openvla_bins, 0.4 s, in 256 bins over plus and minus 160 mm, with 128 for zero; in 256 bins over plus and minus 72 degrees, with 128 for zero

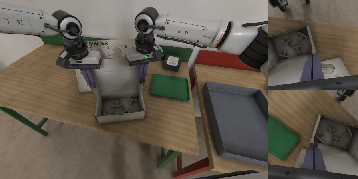R 36 -46 541, -1 61 79, -96 21 -18, 2. L -191 -22 519, -1 61 79, -100 0 -1, 2. Base. Head -8 48. Camera 555, 0 -67 -74

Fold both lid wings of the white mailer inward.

123 138 125 137 140 148 0 136 136 127 138 113 110 0 128 128 128 128 128
